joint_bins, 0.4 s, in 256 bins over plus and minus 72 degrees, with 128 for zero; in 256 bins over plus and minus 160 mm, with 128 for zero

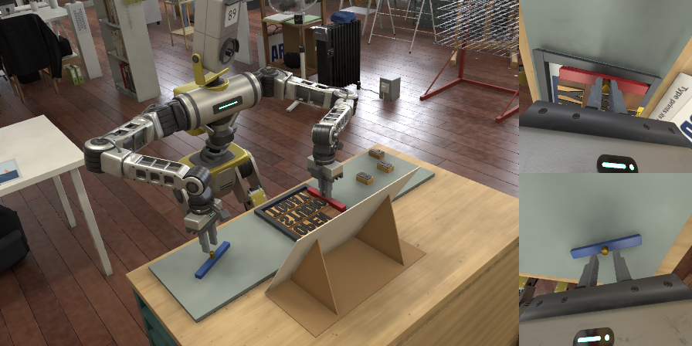R joints 106 61 -112 100 -84 80 13, 446 -322 77, 0 0 -100, 40 -92 0, 27. L joints 79 26 -80 90 80 -95 -28, 473 94 60, 0 0 -100, 100 0 0, 13. Torso joints 381. Base. Camera 1405 -774 904, -71 48 -51, 60 79 -10

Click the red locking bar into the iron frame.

128 128 128 128 128 128 128 62 125 128 126 127 125 131 127 16 128 128 128 128
